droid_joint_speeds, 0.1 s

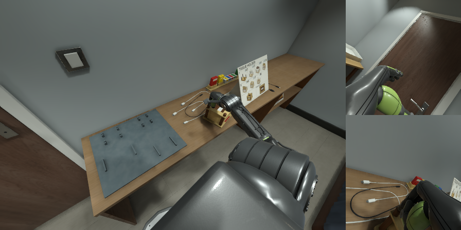R joints -24 45 37 107 26 -52 35, 385 -610 131, 32 -16 -94, 71 -62 34, 0, tips 21 44 80, 17 48 124, 6 43 75, -10 40 67, -22 38 60. L joints -48 11 74 143 108 -25 32, 253 438 388, 90 -44 0, -42 -85 -33, 96, tips 15 12 123, 21 -106 124, 4 -106 125, -13 -107 122, -28 -104 102. Torso joints 422. Base. Head -40 45. Camera 79 -51 633, 54 -45 -71, -64 -77 0

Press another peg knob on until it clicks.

[0.02, -0.03, -0.05, -0.07, -0.03, 0.07, -0.01, 1.00, 0.000, 0.000, 0.000, 0.000, 0.000, 0.000, 0.000, 0.000, 0.000, 0.000, 0.000, 0.000, 0.000, 0.000, 0.000, -0.01, 0.01, -0.01, 0.01, -0.03, 0.02, 0.02, 0.00, 0.000, 0.000, 0.000, 0.000, 0.000, 0.000, 0.000, 0.000, 0.000, 0.000, 0.000, 0.000, 0.000, 0.000, 0.000, -0.001, 0.000, 0.000, 0.00, 0.00, 0.00]
